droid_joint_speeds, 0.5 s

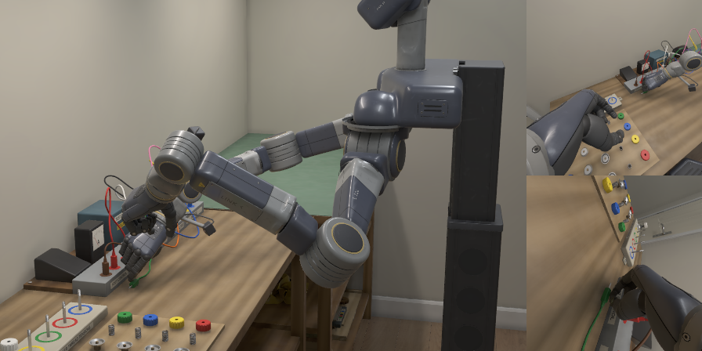R joints -1 71 -87 47 83 -33 -57, 639 124 21, 51 1 -86, 1 100 1, 0, tips 15 47 119, 17 54 122, 7 45 64, -10 43 57, -22 42 52. L joints 80 70 -53 80 98 -91 -3, 458 400 232, -9 -49 -87, -99 17 0, 14, tips 14 -26 124, 15 -67 125, 7 -43 74, -10 -40 66, -21 -39 60. Torso joints 587. Base. Camera -70 1728 681, 23 -94 -24, -97 -24 0

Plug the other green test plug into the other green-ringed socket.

[0.05, 0.09, -0.06, 0.12, -0.01, -0.03, 0.13, 1.00, -0.012, -0.087, 0.051, -0.018, 0.077, 0.052, -0.002, -0.002, 0.021, 0.000, -0.006, 0.020, 0.001, -0.007, 0.014, 0.01, 0.00, 0.00, 0.01, 0.00, 0.00, 0.00, 0.86, 0.000, 0.000, 0.000, 0.000, 0.000, 0.000, 0.000, 0.000, 0.000, 0.000, 0.000, 0.000, 0.000, 0.000, 0.000, 0.001, 0.000, 0.000, 0.000]
